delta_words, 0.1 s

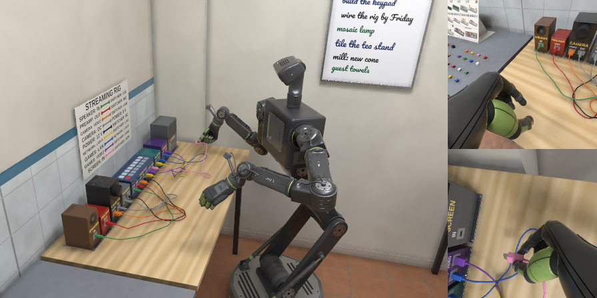R -105 923 2096, -69 58 -44, 16 72 68, 0, tips 17 37 124, 17 57 125, 6 45 63, -10 43 56, -22 41 51. L -37 845 1322, -29 87 39, 81 1 58, 10, tips 15 -29 124, 15 -65 126, 6 -43 74, -10 -40 66, -21 -39 59. Base. Camera 1826, 2 42 91, 100 -4 0

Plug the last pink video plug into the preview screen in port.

R left 3 down 2 tipnear 2t505527488i504474487m500500500r500500500l500500500 L right 0 close 1t499499500i500500500m500501499r500500499l500500500 B500500500
